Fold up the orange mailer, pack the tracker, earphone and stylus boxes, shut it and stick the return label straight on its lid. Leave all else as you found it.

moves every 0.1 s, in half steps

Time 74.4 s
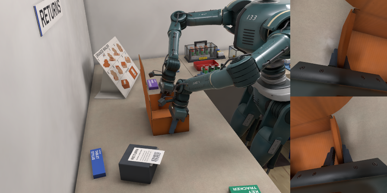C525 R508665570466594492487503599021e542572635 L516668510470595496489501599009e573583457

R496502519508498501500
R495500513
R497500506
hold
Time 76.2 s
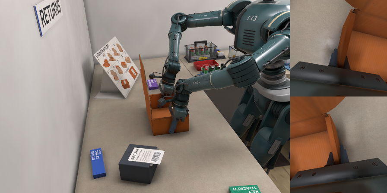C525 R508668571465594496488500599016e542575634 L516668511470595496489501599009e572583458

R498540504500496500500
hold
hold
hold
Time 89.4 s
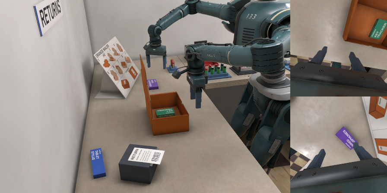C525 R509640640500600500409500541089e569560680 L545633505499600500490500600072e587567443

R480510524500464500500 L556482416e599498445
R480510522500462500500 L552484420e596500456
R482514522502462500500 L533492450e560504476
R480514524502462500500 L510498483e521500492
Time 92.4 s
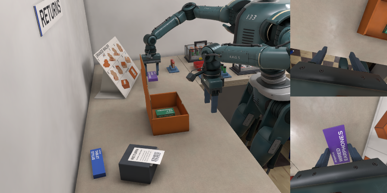C525 R502651648499600500400499493057e564567676 L555629489500600500490500600072e606567434

R518430444500520500500
R528452419500530500500
R532466406500536498500
R532472404498536498500
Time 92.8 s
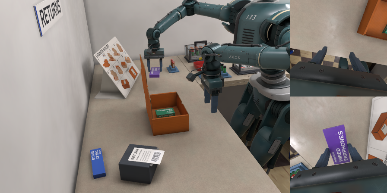C525 R507641630500600501401499515057e564560675 L555629489500600500490500600072e606567434

R532476402498536500500e477478470
R534480402498538500500e472476463
R534480402498538498500e469480457
R532482404498538498500e469484453
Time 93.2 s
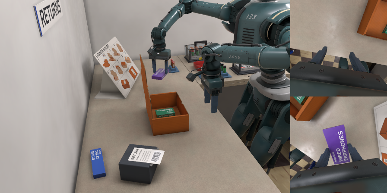C525 R514637610500600500409500541057e558556668 L555630489500600500490500600072e606566434

R530484404500536500500e468482447
R528484403500536500500e468482439
R526486401498538500500e469484435
R524488403498538500500e471488431
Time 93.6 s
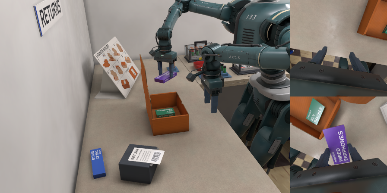C525 R520634589499600500423499564057e551552655 L555630489500600500490500600072e606567434

R520490403498538500500e472490426
R516494404498538500500e474494420
R510498404500536498500e477500416
R504502403500536498500e481504412
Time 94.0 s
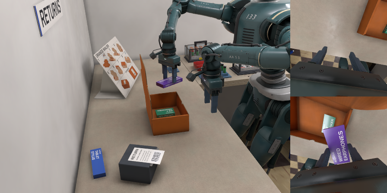C525 R523633568500600501443500582057e545551638 L555630489500600500490500600072e606567434

R498508402498538500500e484512407
R490514403498538502500e490516407
R484518403498536500500e496522406
R478520402498536500500
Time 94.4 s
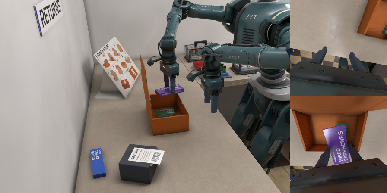C525 R521636547500600500468500595057e543554617 L555629489500600500490500600072e606567434

R476522404500536500500
R477522410500534502500
R486512443498522502500
R494504481
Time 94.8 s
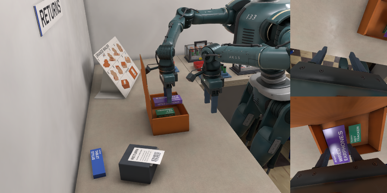C525 R517639531500600500488500599057e545562598 L555630489500600500490500600072e606567434

hold
hold
hold
hold
hold
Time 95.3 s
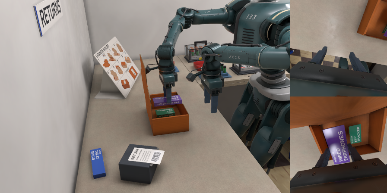C525 R517639532499600500488500599057e545562598 L555629489500600500490500600072e606567434

R495530494
R493560487500502500500
R495578488e509548473
R495576494e508546477
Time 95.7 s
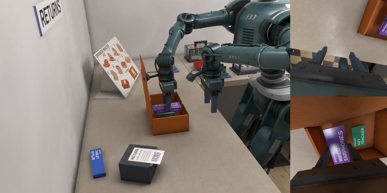C525 R516650530500600500489500599057e546569594 L555629489500600500490500600072e606567434

R498578500e508550483
R500576500e510550483
R500558500
R500538500500500500517
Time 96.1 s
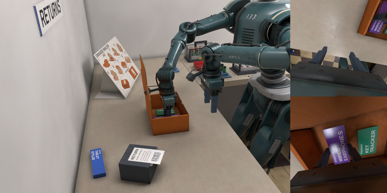C525 R516665530500600500489500599057e548579591 L555629489500600500490500600072e606567434

R498518500
hold
hold
hold
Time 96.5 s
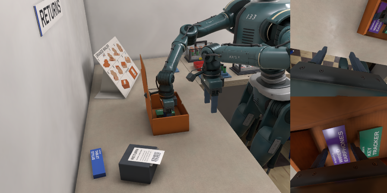C525 R516668530500600500489500599074e549581590 L555629489500600500490500600072e606567434

hold
hold
R500454500 L489504473498510502503
R502408500 L478508446496522502500
R502390500 L477510434494526503500
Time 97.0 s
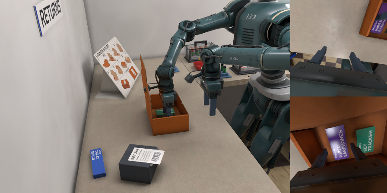C525 R516658530500600500489500599074e547575593 L553630484499600499498501600075e608567433

R503398508 L477510434492526503500
R503422546 L475510432492526503500
R507454584 L473508436492528503500
R507476606e483456604 L473508436492528503500
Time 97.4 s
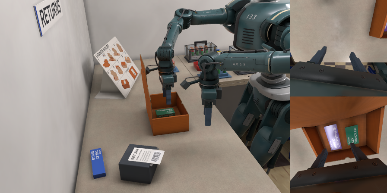C525 R517641539499600500489500599074e543563606 L548632470497600495518506598075e612568432

R507482608e493458603 L475508436492526503500
R509484608 L475510436494526503500
R509486608 L475510436494526503500
R510486612 L475508434492526503500
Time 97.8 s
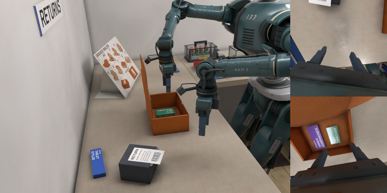C525 R518637562499600499489501599074e543555628 L542634456494599491537510593075e614569432

R509488608e520480596 L475508436492526503500
R509488608e528478594 L475508436492526505500
R507486608e534482593 L475510434492526505500
R507486608e540490592 L475510436492526503500
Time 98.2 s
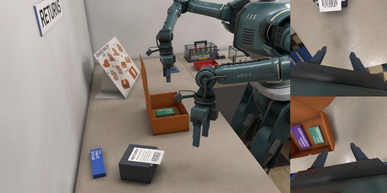C525 R520634585499600499489501599074e549551649 L537636442490599488553516583075e615569431

R507486608e545494588 L473508438492528503500
R507486608 L473508436492528503500
R509486608 L478508440494524503500
R509486608 L486504461496514502500
